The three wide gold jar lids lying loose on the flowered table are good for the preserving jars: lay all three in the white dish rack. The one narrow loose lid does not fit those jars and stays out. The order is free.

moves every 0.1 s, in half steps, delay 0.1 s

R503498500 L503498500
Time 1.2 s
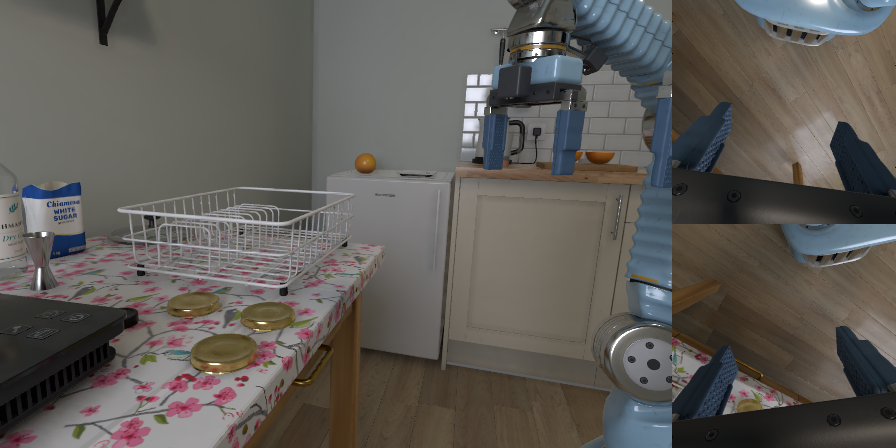C512 R561510386500600500546500411094e628492403 L578510329500600500546500411094e640493302

R494508497500500503500
R479522493499502504500
R456542487499504507500
R435558483499508510500
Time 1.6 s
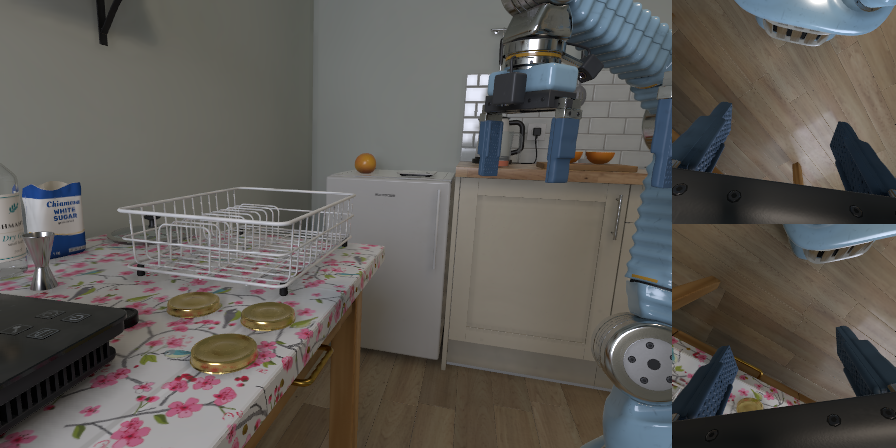C512 R557515385498600499545500411094e627491403 L578510329500600500546500411094e640493302

R415562478497510511500
R402556474496510513500
R395544469496510513500
R391534468497512511500 L503496500
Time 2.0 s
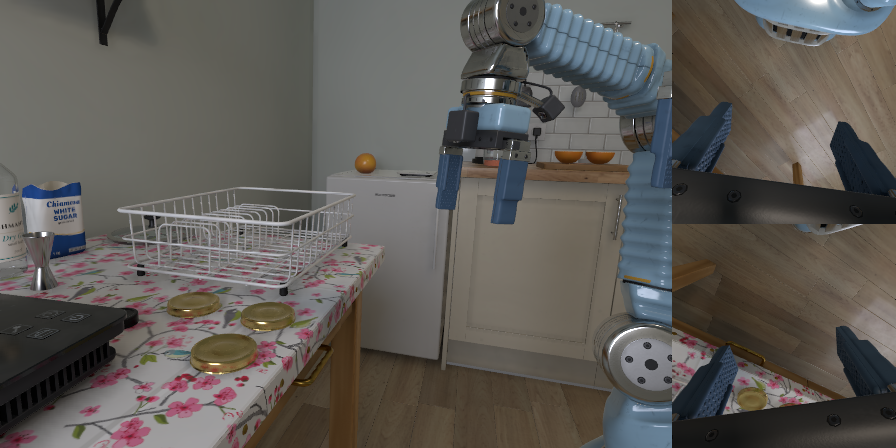C512 R539526381491600498539502408094e617491405 L578510329500600500546500411094e640493302

R387526467496512510500
R385522468496512510500
R385518468496512510500
R385514468494514509500
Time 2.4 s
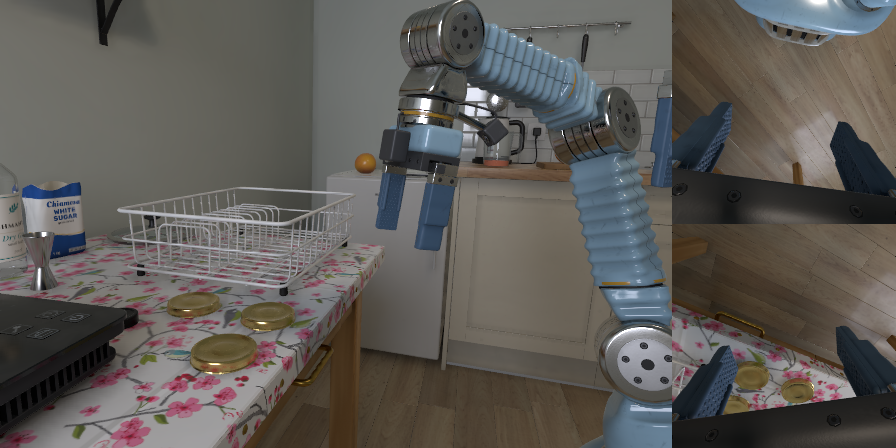C512 R516531375485599498531502405094e590497416 L578510329500600500546500411094e640493302

R384506467494512509500
R382498465497510506500
R387492467497508503500
R392490469499508501500
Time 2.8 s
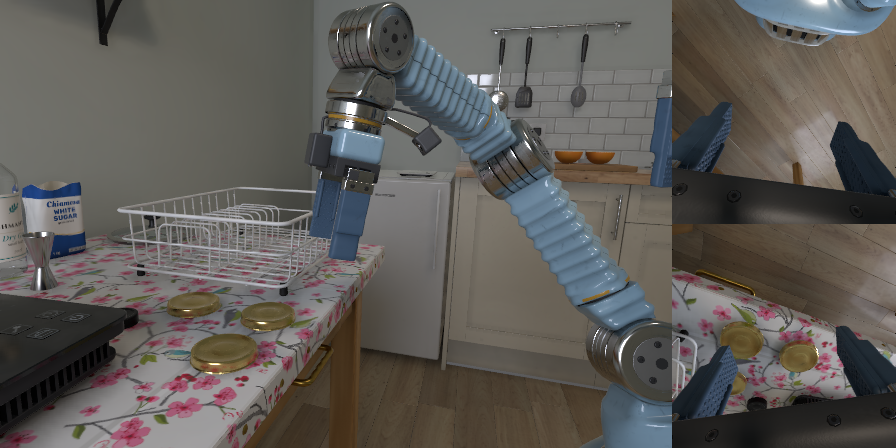C512 R493532369483598496524500403094e563510411 L578510329500600500546500411094e640493302

R412498475500506500500
R442514482
R467518490501502501500
R486510497
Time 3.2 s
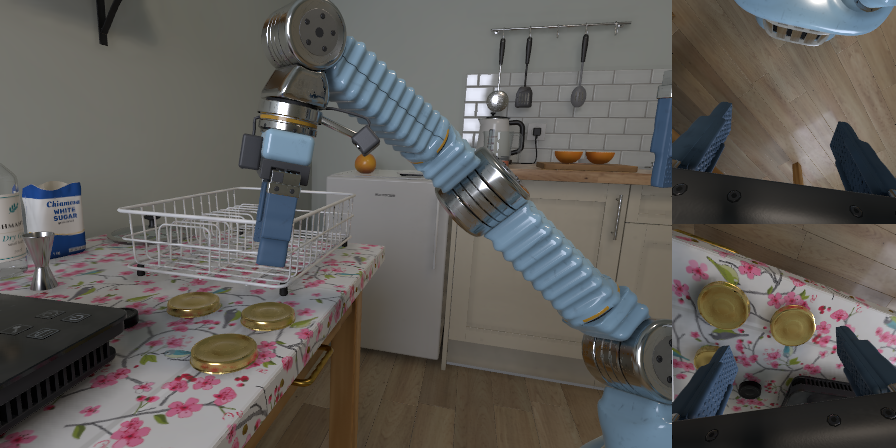C512 R480534365484599496521500402094e551518396 L578510329500600500546500411094e640493302

hold
hold
hold
hold
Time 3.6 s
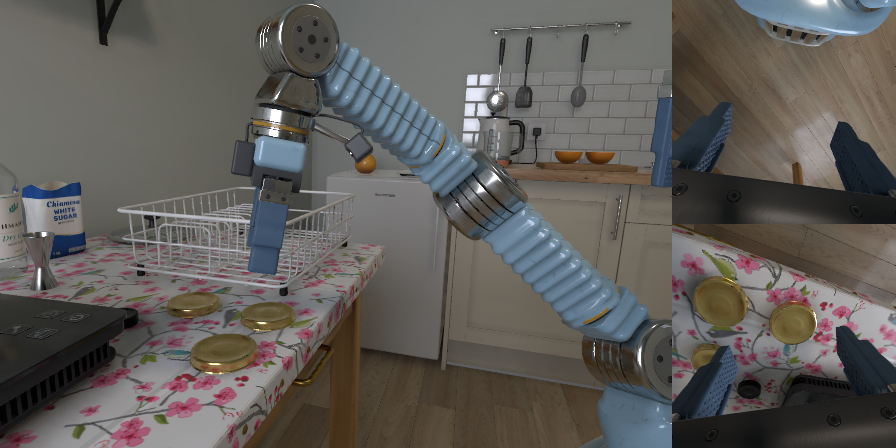C512 R479535365483598497521500402094e551518396 L578510329500600500546500411094e640493302

hold
R503494500
R506492500
hold
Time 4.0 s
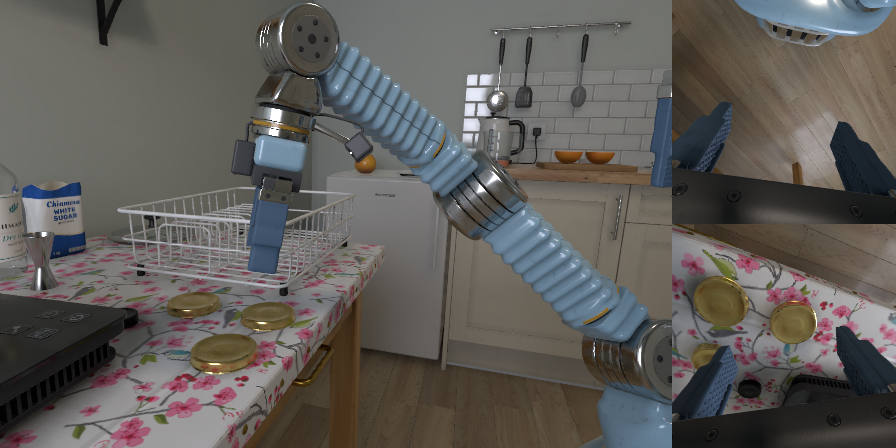C512 R479534365483598497521500402094e551518396 L578510329500600500546500411094e640493302

hold
hold
R501514499
R500532494e497508534
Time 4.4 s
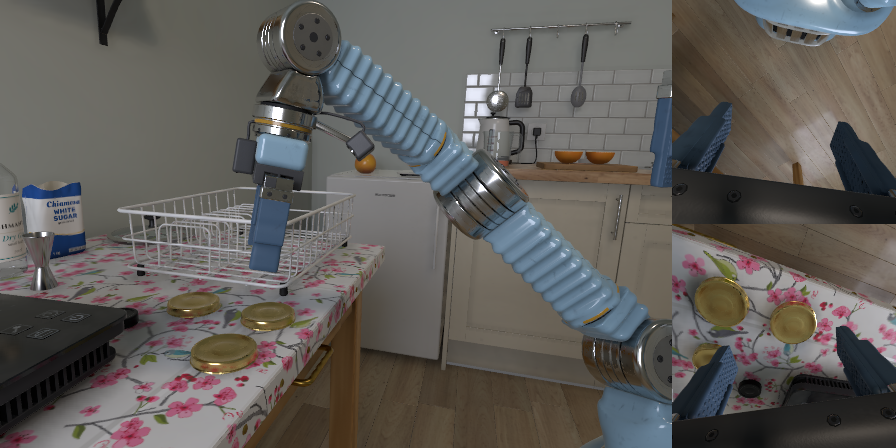C512 R479535365483598497521500402094e551518397 L578510329500600500546500411094e640493302

R483552489
R466562480
R456572476
R459572479
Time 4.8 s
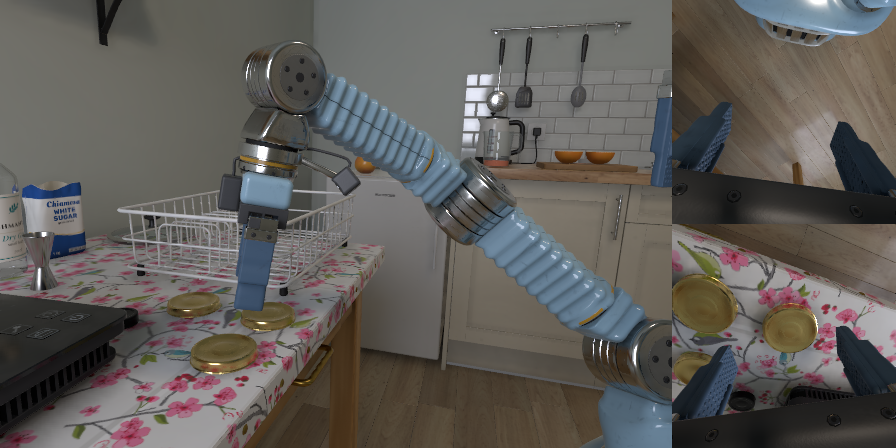C512 R474547362483599497521500402094e547523399 L578510329500600500546500411094e640493302

R473566487
R487554493
R497536500
R500522500
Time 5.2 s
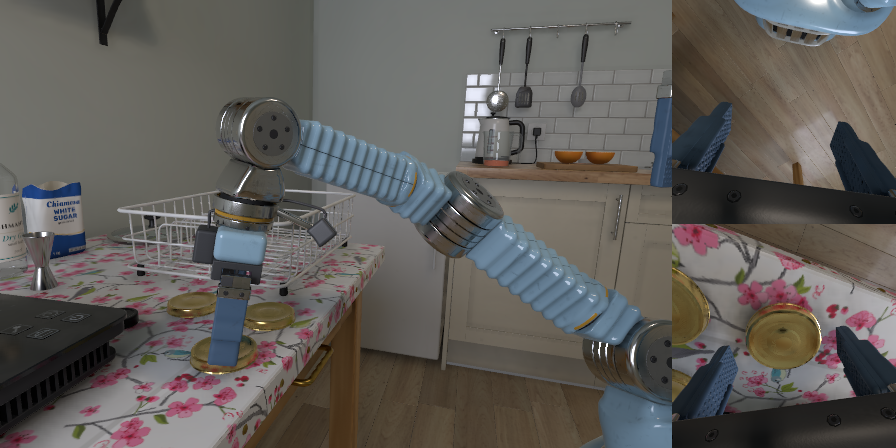C512 R470559360483598497521500402094e545526401 L578510329500600500546500411094e640493302

R501510499
hold
hold
R503496500499500499460
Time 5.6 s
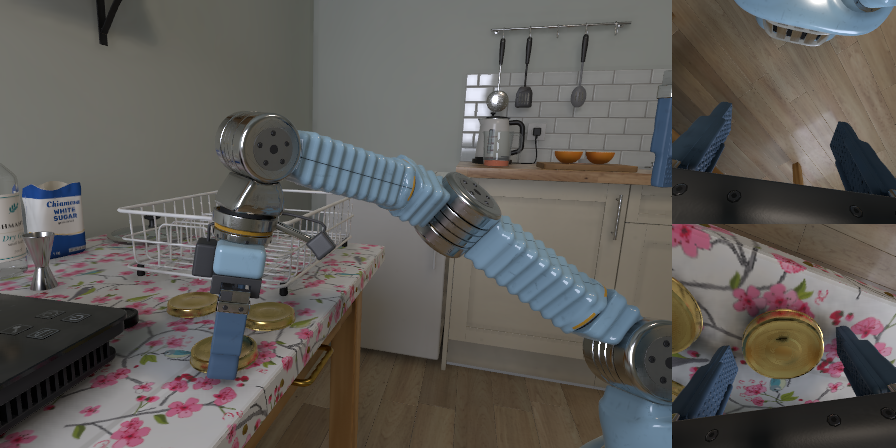C512 R469561360483598497521500402094e545526402 L578510329500600500546500411094e640493302

R503496500500500500460
R501496499500500500460
R501496499500500500460
R503496500500500500490
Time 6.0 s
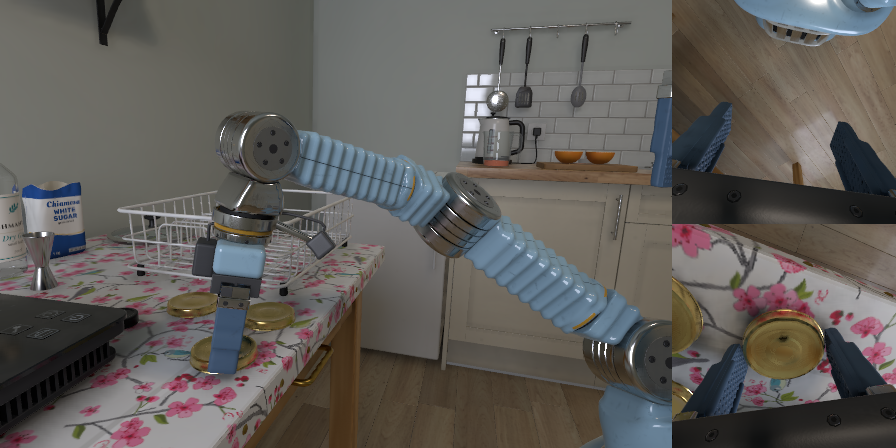C512 R469561360483599496521500402074e545527402 L578510329500600500546500411094e640493302

R503496500500500500490
R503496500500500500490
hold
hold
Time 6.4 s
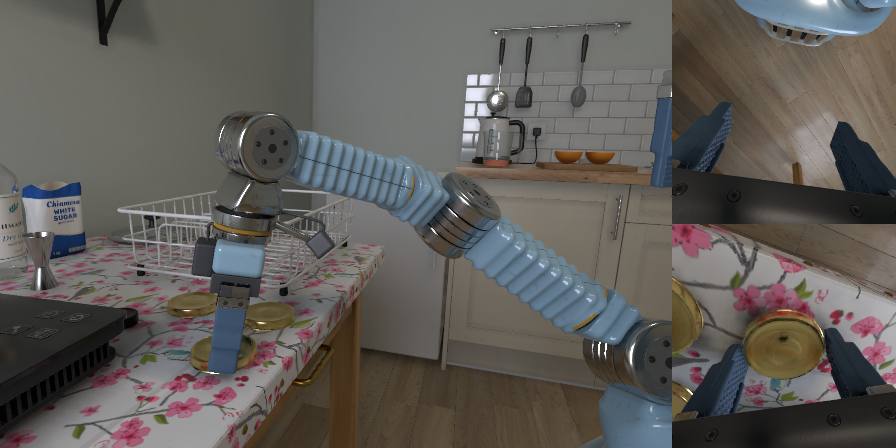C512 R469561360484599496521500402074e545527402 L578510329500600500546500411094e640493302

hold
hold
hold
R503480500
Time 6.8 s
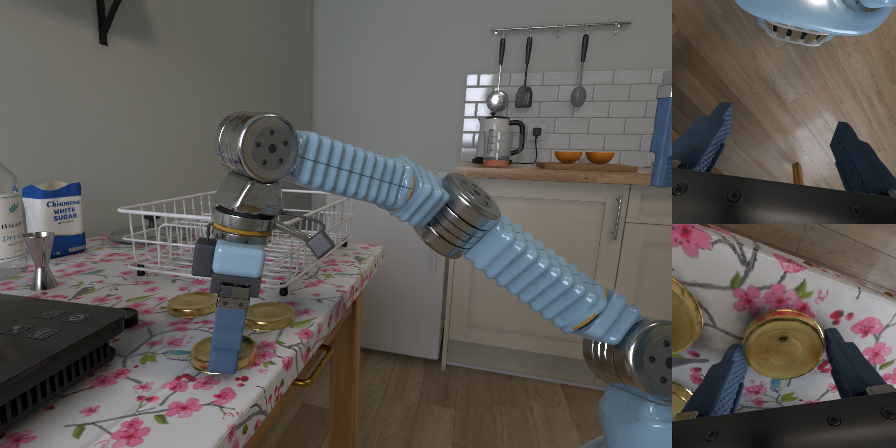C512 R469561360484599496521500402074e545527402 L578510329500600500546500411094e640493302

R506460503500502503500
R509438514501504504500
R511424528501506507500
R514412545501508510500e518476504
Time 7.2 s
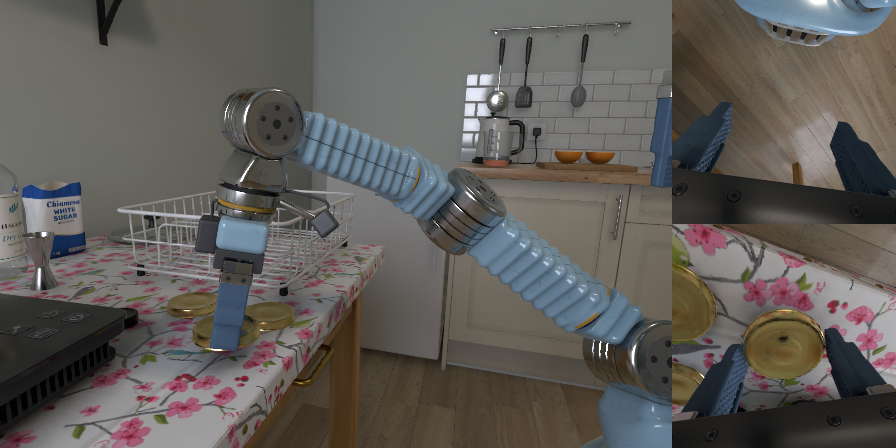C512 R470551363481598497519501402074e547524400 L578510329500600500546500411094e640493302

R517406559503510511500e526472514
R519406572503514514500e531468523
R519410578503516514500e538466527
R517420588501516516500e537468534
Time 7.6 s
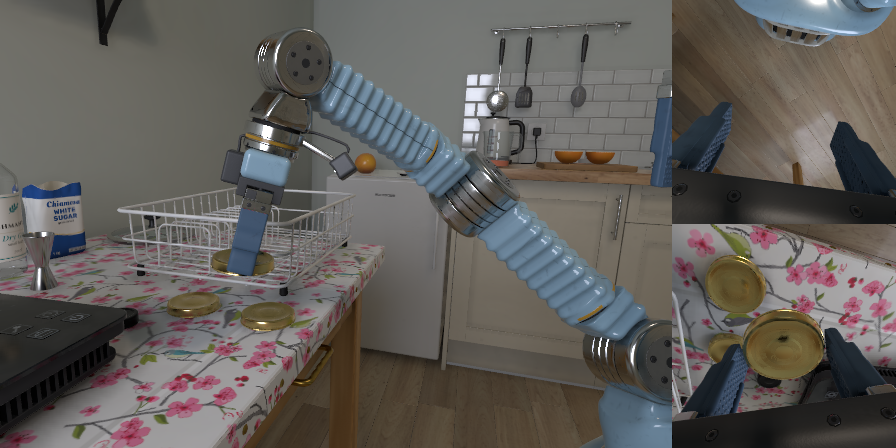C512 R474534376472596500510503401074e553517404 L578510329500600500546500411094e640493302

R515428596501516516500e536470538
R509442605501516513500
R505456609500516511500
R499476612499516510500
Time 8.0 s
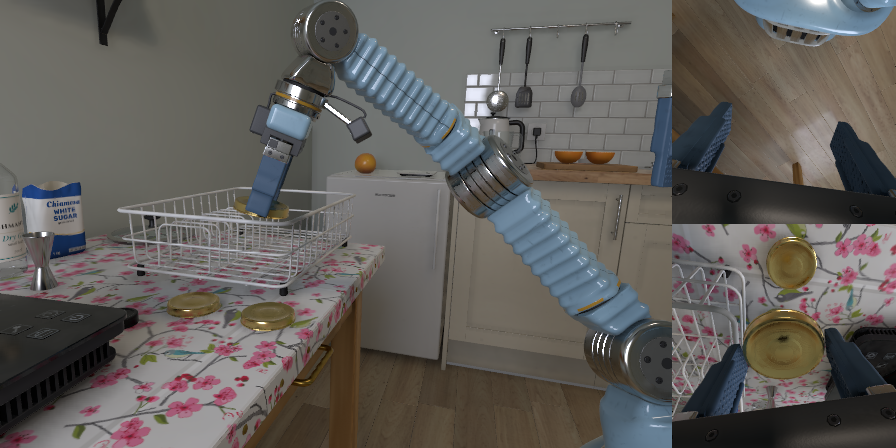C512 R475522396464593504499504400074e560512412 L578510329500600500546500411094e640493302

R498490616499516507500
R498506613499516504500
R499516606497516500500
R502520583497514497500
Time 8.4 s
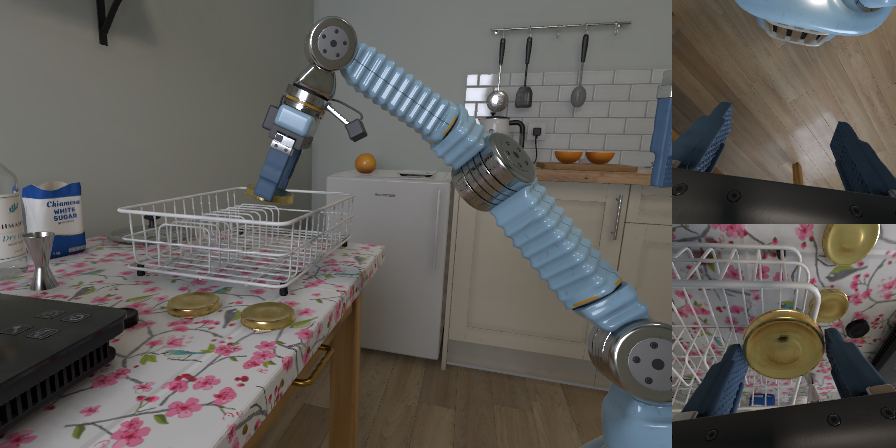C512 R475523418462592506488502401074e564512420 L578510329500600500546500411094e640493302

R503520559497510497500
R503512531
hold
hold
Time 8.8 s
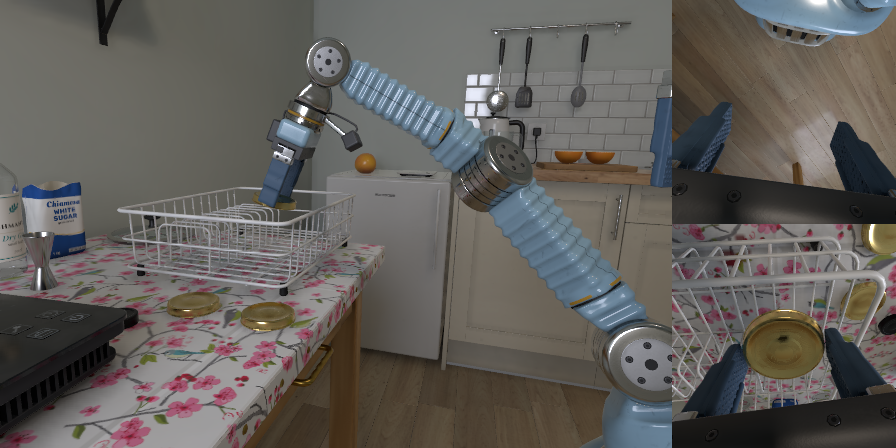C512 R475526426463593507484501401074e565513423 L578510329500600500546500411094e640493302

hold
hold
hold
R503496497
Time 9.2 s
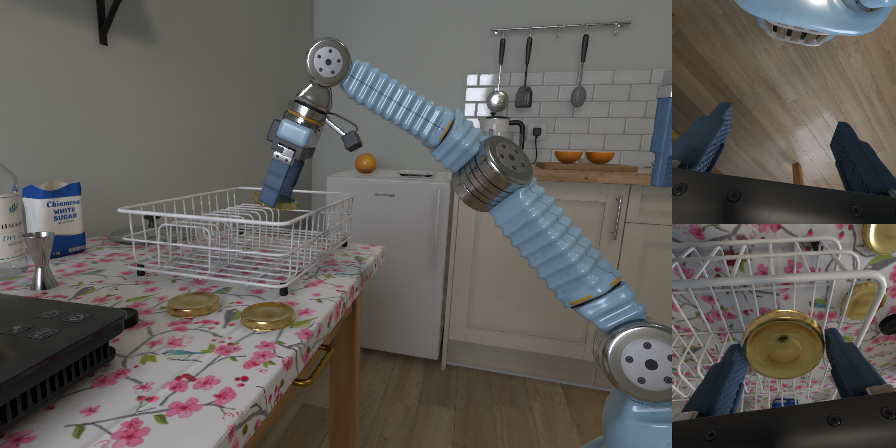C512 R475526426463593507484501401074e565513423 L578510329500600500546500411094e640493302

hold
hold
hold
R506506511500502497500
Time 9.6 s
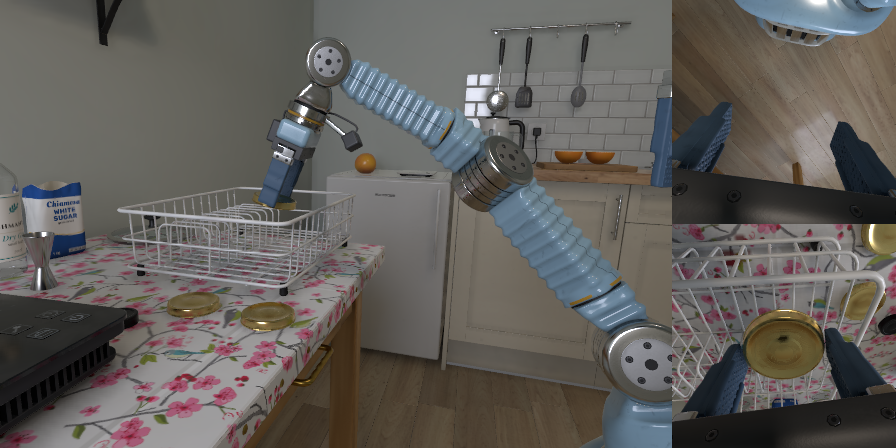C512 R475526426463593507484501401074e565513423 L578510329500600500546500411094e640493302

R507518527499506493500
R510536549496510490500
R512548562496512487500
R517560571496512484500e497522537
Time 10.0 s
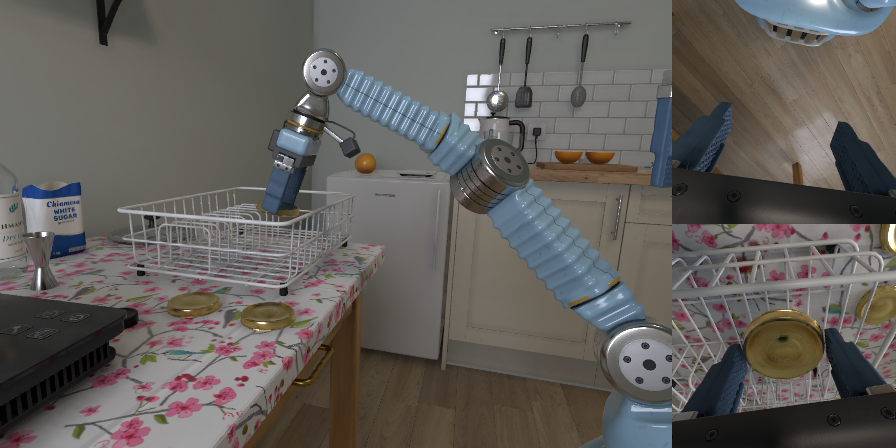C512 R476533435469595507478500402074e565515427 L578510329500600500546500411094e640493302

R520566571497512483500e496526538
R520564568497514483500
R519560561496512484500
R510550538497508489500
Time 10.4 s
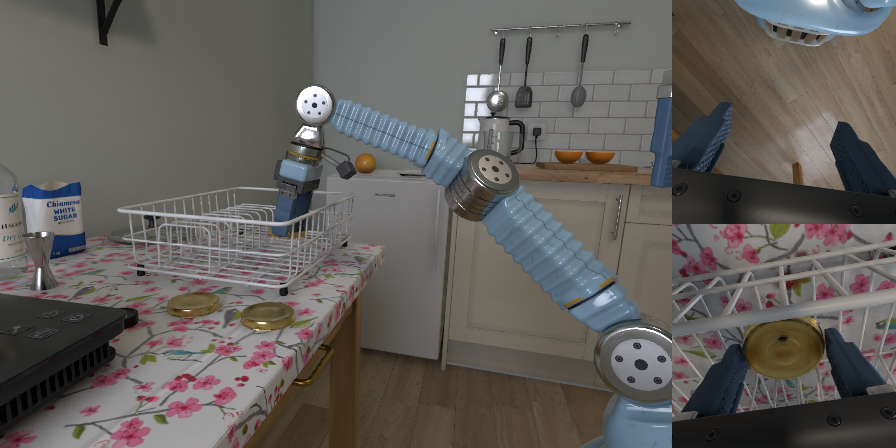C512 R479546448481598506470500405074e563520433 L578510329500600500546500411094e640493302

R504544521
R501534504500500497500
R501522501
R501508499
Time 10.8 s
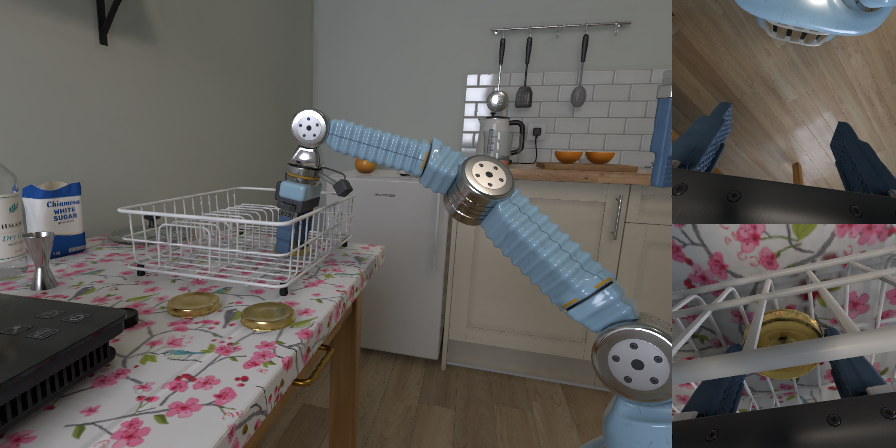C512 R479554450484599505469500405074e564521436 L578510329500600500546500411094e640493302

R501500499500500500510
hold
hold
hold
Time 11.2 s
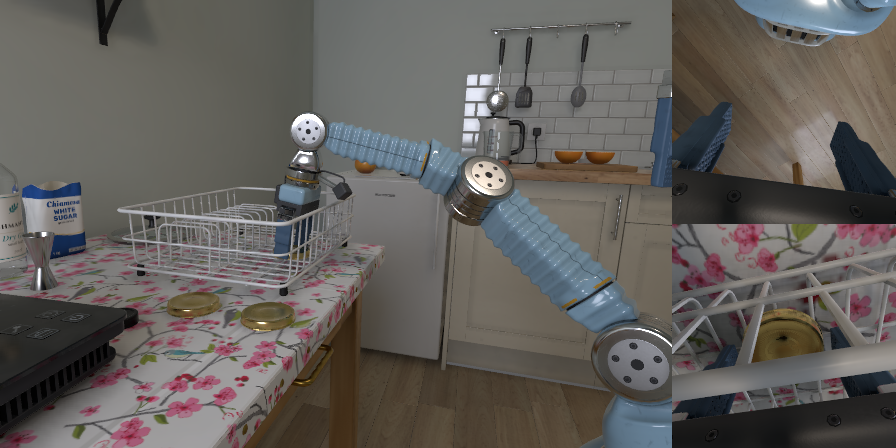C512 R479555450484599505469500405084e564521436 L578510329500600500546500411094e640493302

R503496500
hold
hold
hold
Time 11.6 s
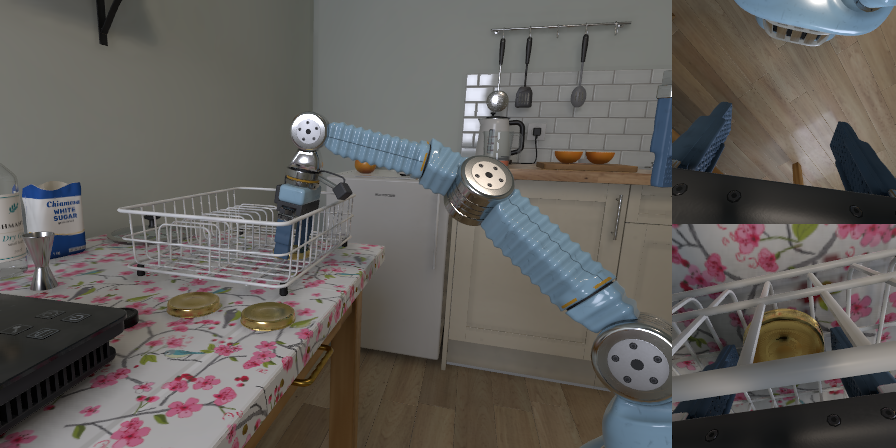C512 R479555450484599505469500405084e564521436 L578510329500600500546500411094e640493302

R504480499
R504462496500500503500
R507442484501502504500
R510428470504504507500
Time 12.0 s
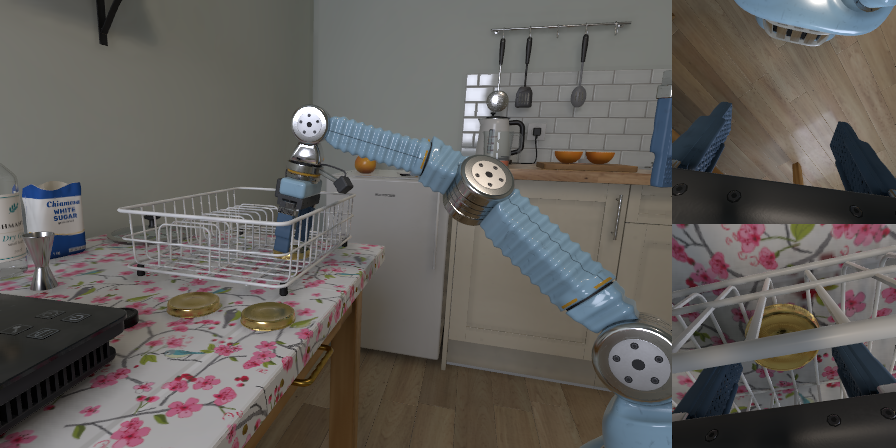C512 R480549450483598506469500405084e564520434 L578510329500600500546500411094e640493302

R511416449507506510500
R510414433507508513509
R507414422507510513500
R505420415507510513500
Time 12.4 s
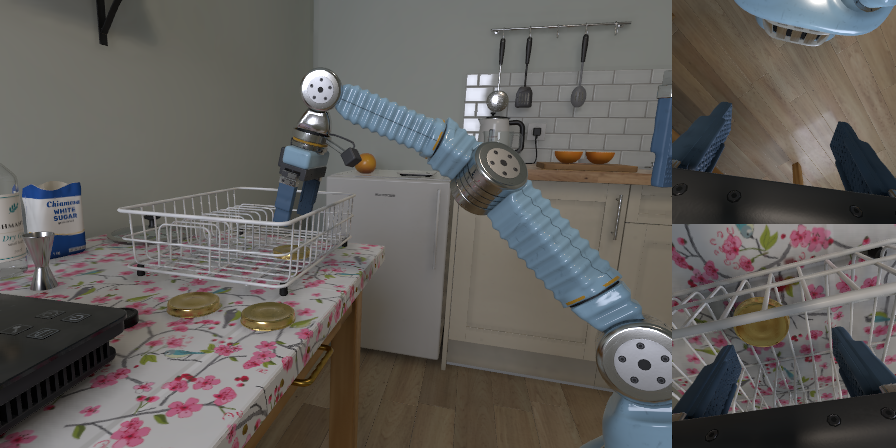C512 R481533438476596511464502407093e566514427 L578510329500600500546500411094e640493302

R510432408504512510500
R517448398501514507500e501484465
R524472394500514503500
R526494391499516501500
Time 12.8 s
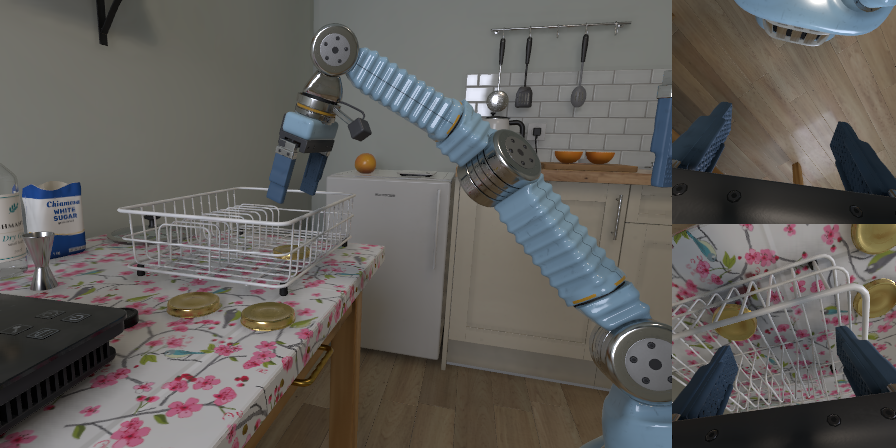C512 R483523418473595516455502411093e567510419 L578510329500600500546500411094e640493302

R522516392496516499500
R514536392494516497500
R498554402496516496500
R484568411496514496500
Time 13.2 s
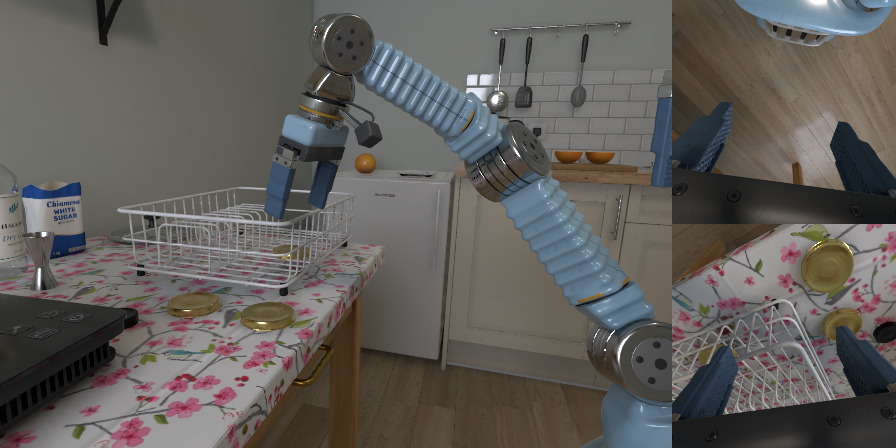C512 R486530398476595517445501416093e567508415 L578510329500600500546500411094e640493302

R471578429496512496500
R467580448494510497500e458532492
R474568469e470526502
R486552486497502500500e483516509
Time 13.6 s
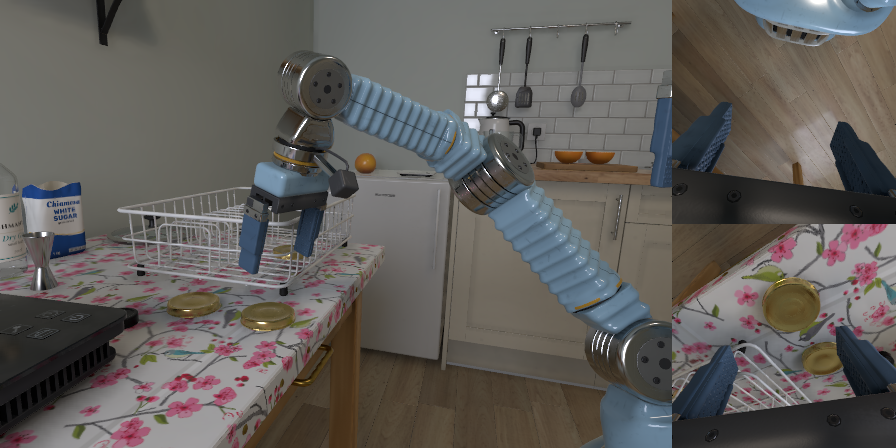C512 R479546387479596516440500420093e559514413 L578510329500600500546500411094e640493302

R496526496
hold
hold
hold
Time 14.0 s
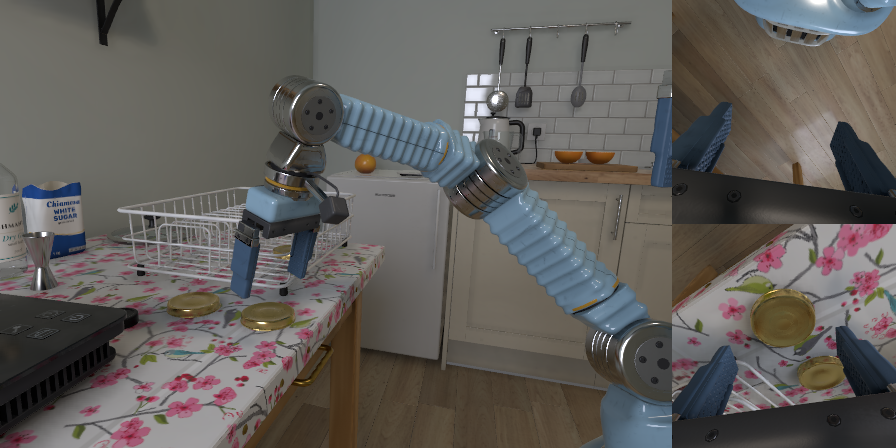C512 R479549386479597516439500420093e559514414 L578510329500600500546500411094e640493302

hold
hold
hold
hold
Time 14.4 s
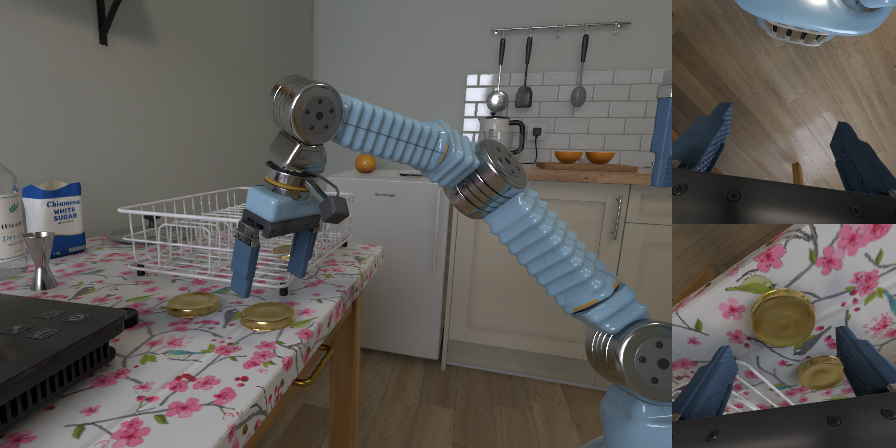C512 R479549386479597516440500420093e559514414 L578510329500600500546500411094e640493302

R500514500
R499530501
R497542503
R499542501500502500500
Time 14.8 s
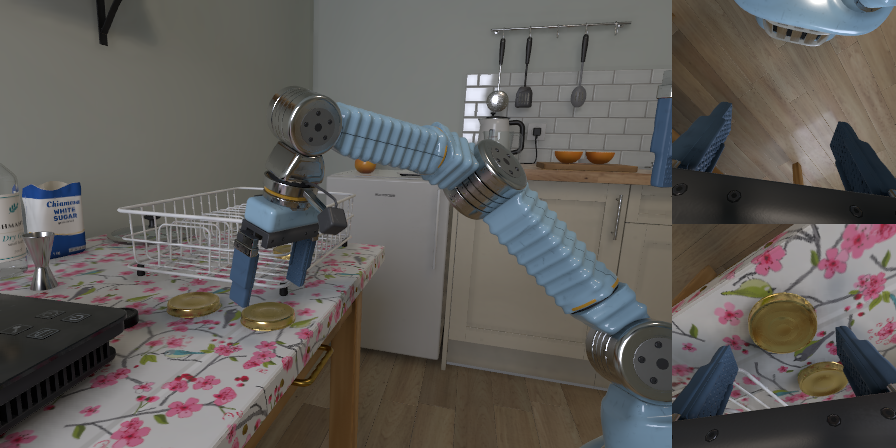C512 R478555387479597516440500420093e559515415 L578510329500600500546500411094e640493302

R499534501
R500524500500500500500
R500510500
hold
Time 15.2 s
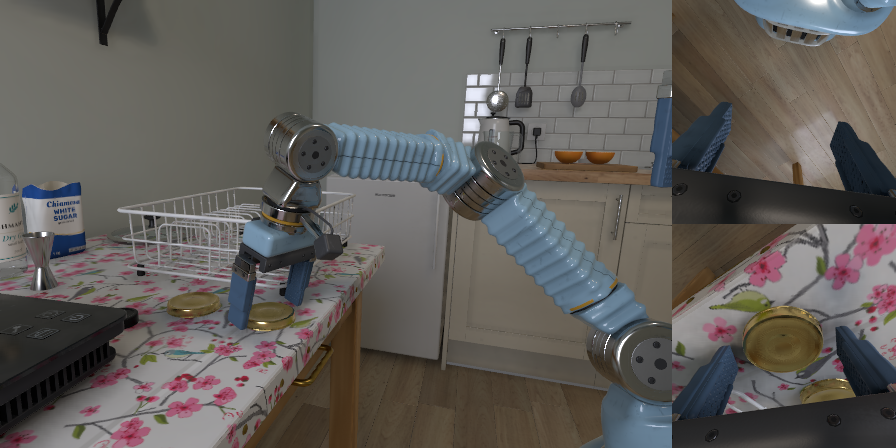C512 R477561387479597516439500421093e559515417 L578510329500600500546500411094e640493302

hold
R503496500500500500460
R503496500500500500460
R503496500500500500460
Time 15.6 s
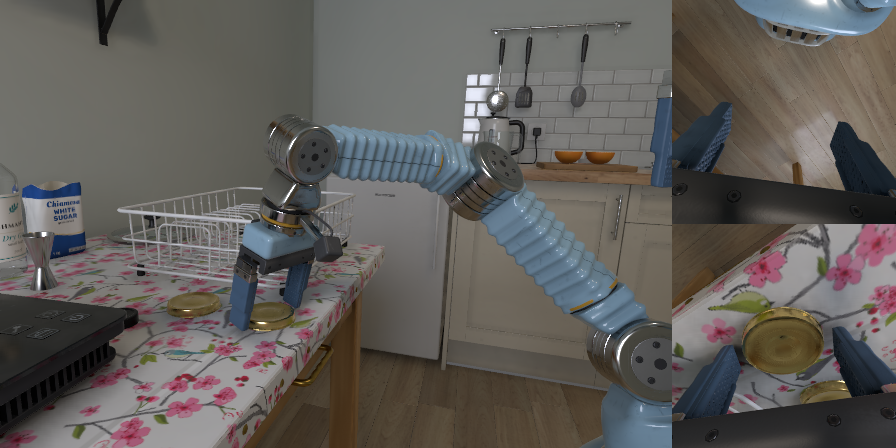C512 R477561387480597516439500421075e558515417 L578510329500600500546500411094e640493302

R503496500500500500460
R501496499500500500490
R501496499500500500490
R501496499500500500490
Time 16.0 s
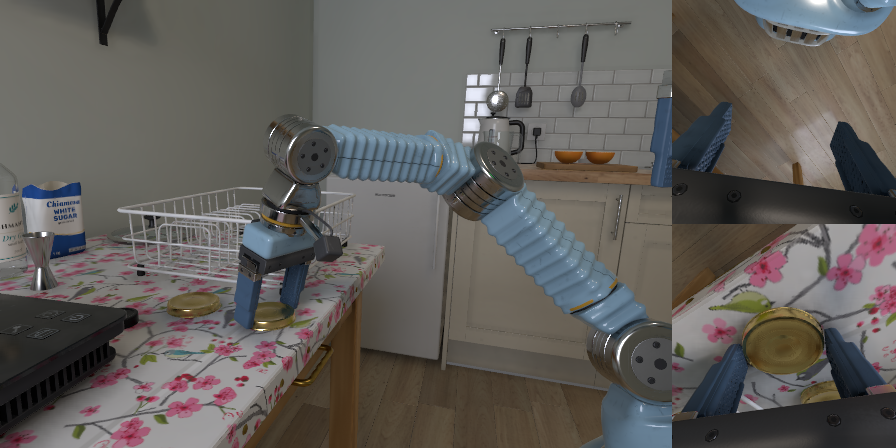C512 R477561387480597516439500421074e558515417 L578510329500600500546500411094e640493302

hold
hold
hold
hold
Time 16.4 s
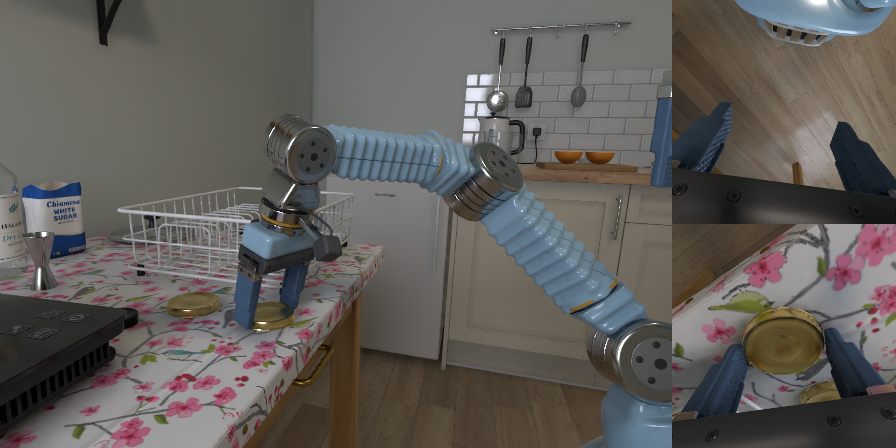C512 R477561387480597516439500421074e558516417 L578510329500600500546500411094e640493302

R504482499
R506462497501500501500
R510438496
R511420494501498504500
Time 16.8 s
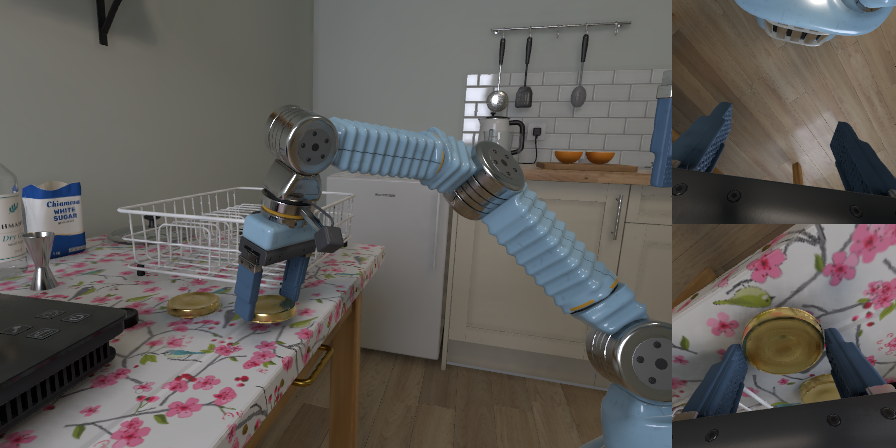C512 R478555387479597516439500421074e559514415 L578510329500600500546500411094e640493302

R513402496501496507500e507488482
R513390501501494510500e507488479
R511386514503494511500e507488479
R507390532504494513500
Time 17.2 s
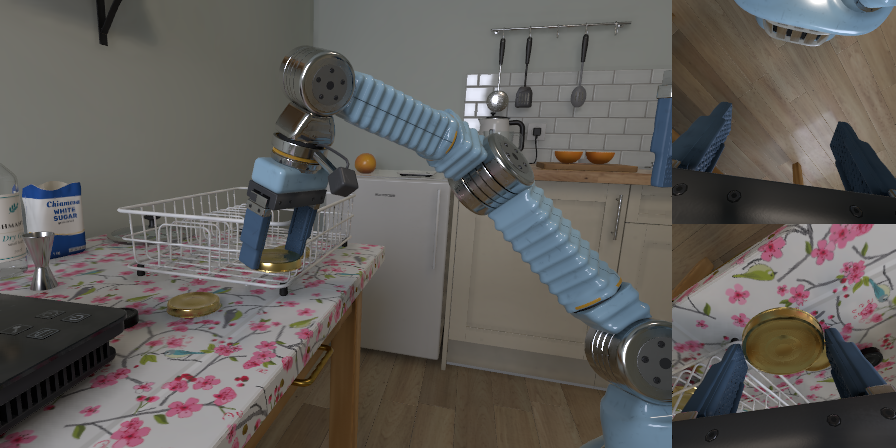C512 R480535387473595516442497419074e561512411 L578510329500600500546500411094e640493302

R500408554504494513500
R492430574504494513500
R483454593503492511500
R478478605503492508500
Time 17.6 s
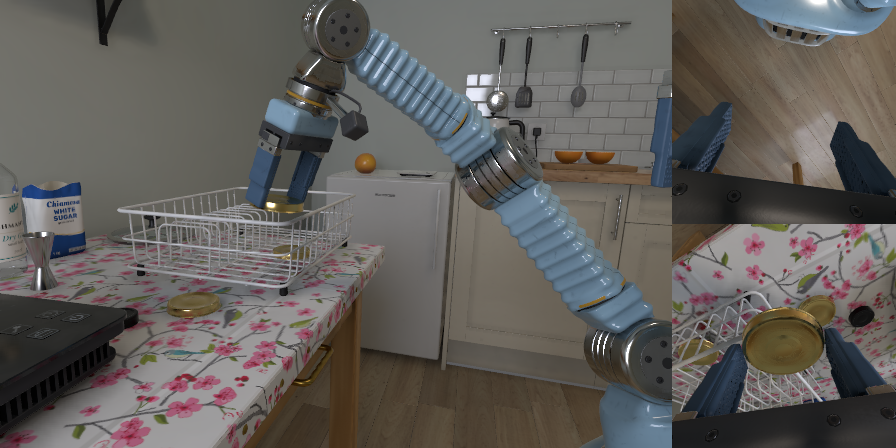C512 R479521401465592516446495416074e563510411 L578510329500600500546500411094e640493302

R474502606503494506500
R476518595503494503500
R482526572
R489526548500496497500
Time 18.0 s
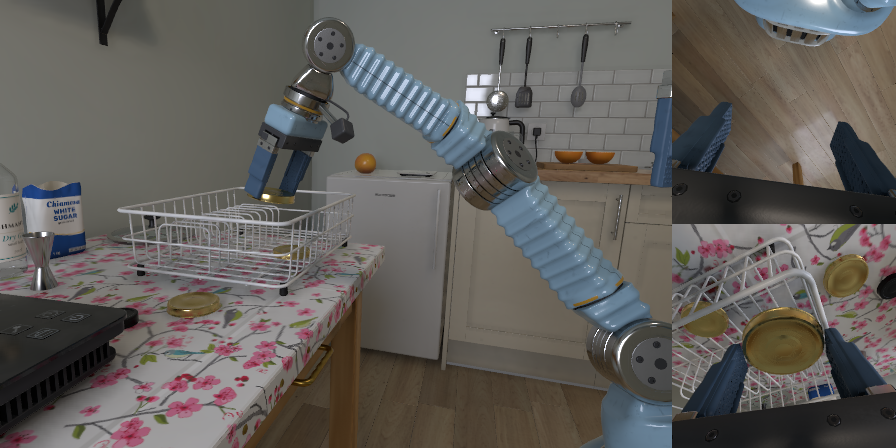C512 R474524419463591516450495414074e563512418 L578510329500600500546500411094e640493302

R496516524
R499504510
hold
hold
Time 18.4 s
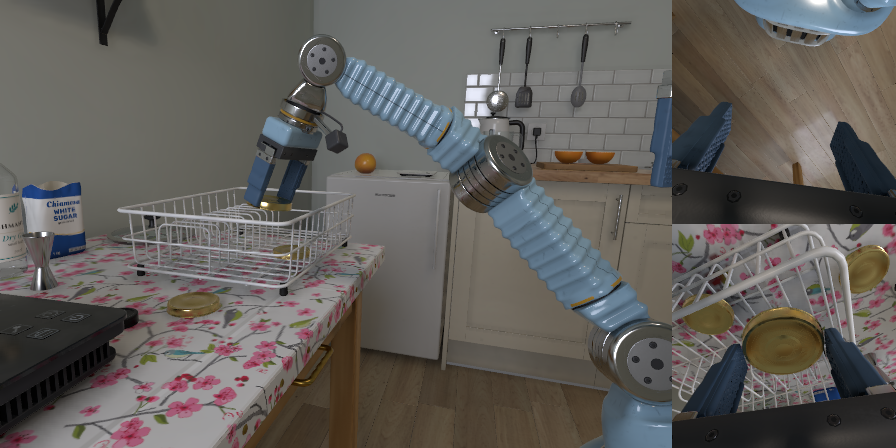C512 R473526423464592515451495413074e563513419 L578510329500600500546500411094e640493302

hold
hold
hold
R503496497
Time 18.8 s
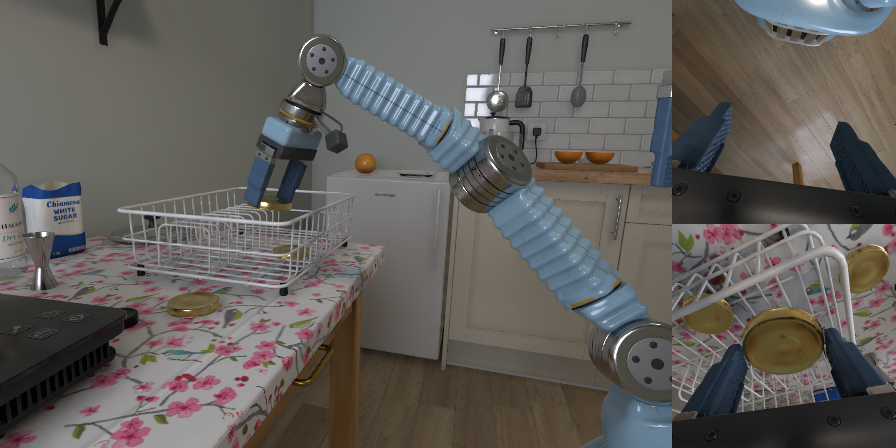C512 R473526423464592515451495413074e563513419 L578510329500600500546500411094e640493302

hold
hold
hold
R503512506500498497500
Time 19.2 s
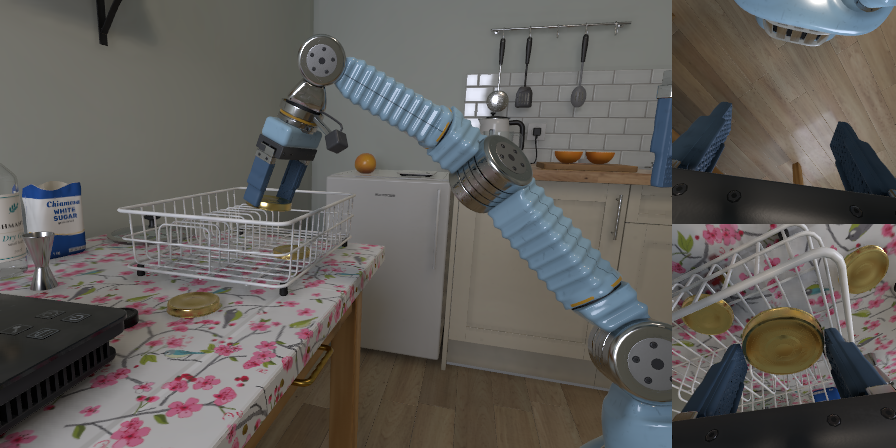C512 R473526422464592515451495413074e563513419 L578510329500600500546500411094e640493302

R500530511499498493500
R494556517497496486500e480526517
R490574518497496483500e468534519
R486584517497496483500
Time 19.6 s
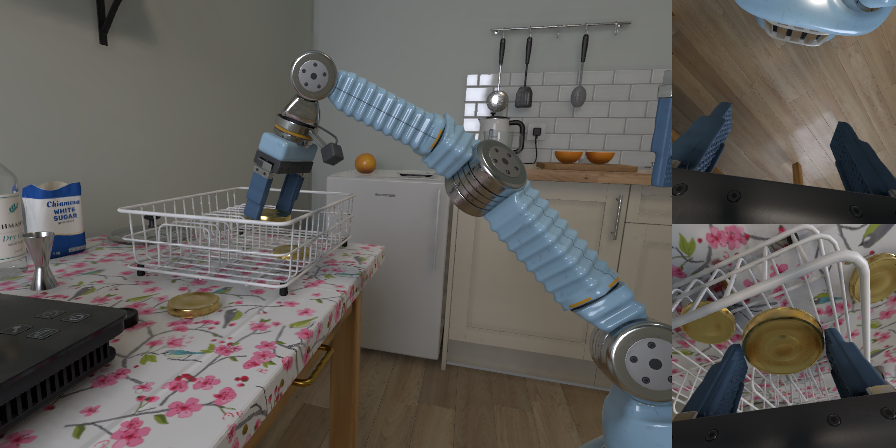C512 R471537425471595513453498412074e560517422 L578510329500600500546500411094e640493302

R486582514499496487500
R489568509
R493550504500498497500
R499534501
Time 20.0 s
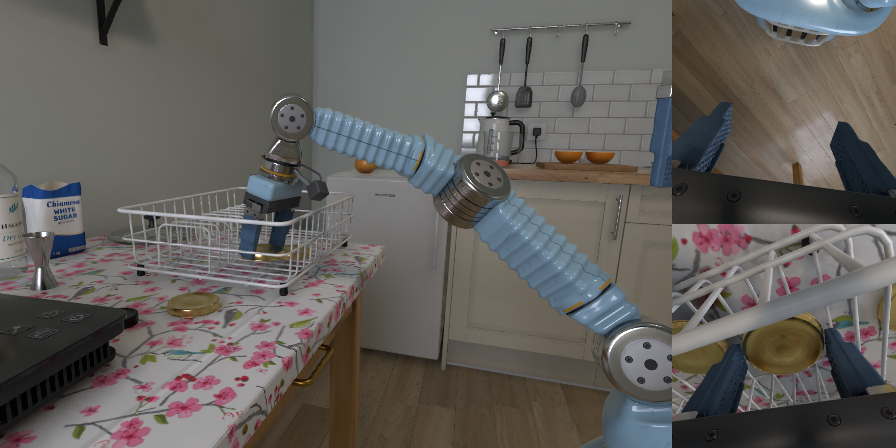C512 R469551428477596512454500411074e558520426 L578510329500600500546500411094e640493302

R500522500
R501510501
R501500499499500501510
hold
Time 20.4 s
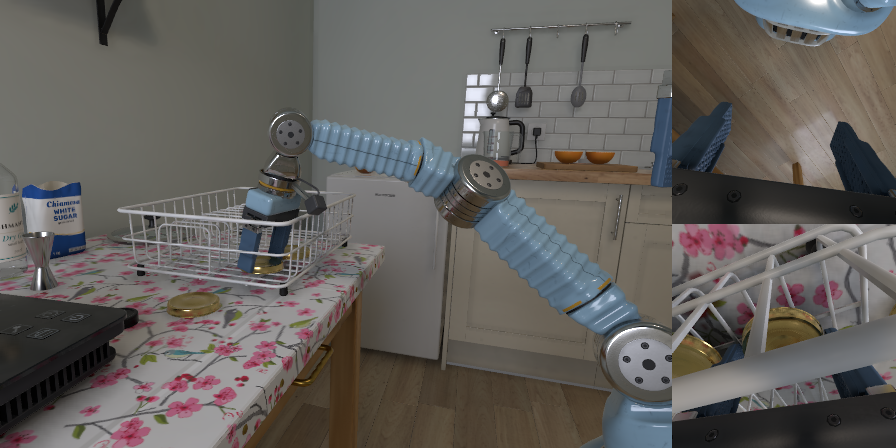C512 R468555428477597512454500411078e558521427 L578510329500600500546500411094e640493302

R503496500500500500500
R503496500
hold
hold
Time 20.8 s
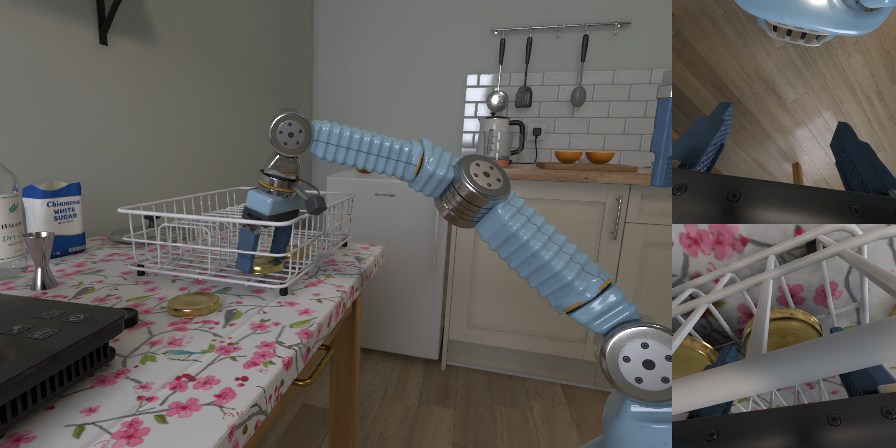C512 R468555428477597512454500411084e558521427 L578510329500600500546500411094e640493302

R504480499
R507462499
R513438499500502503500
R521424501501504504500
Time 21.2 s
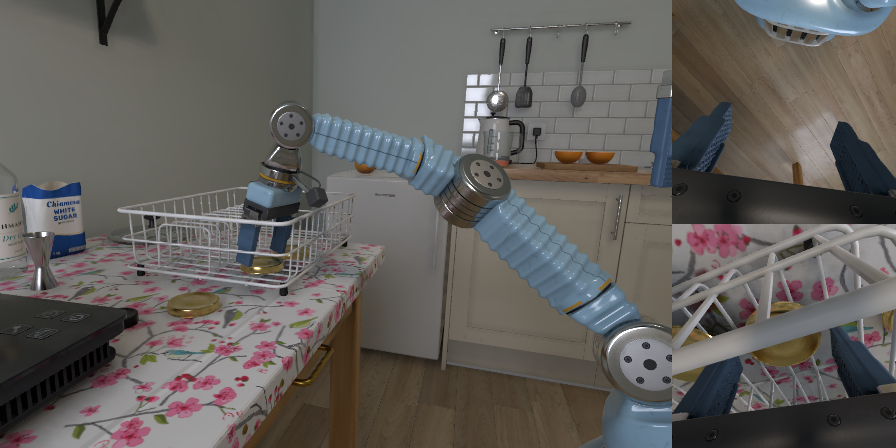C512 R469549428477596512454500411084e558520425 L578510329500600500546500411094e640493302

R531406497504506507500
R538396490507510510510
R535400473507512513500
R528410452509514514500
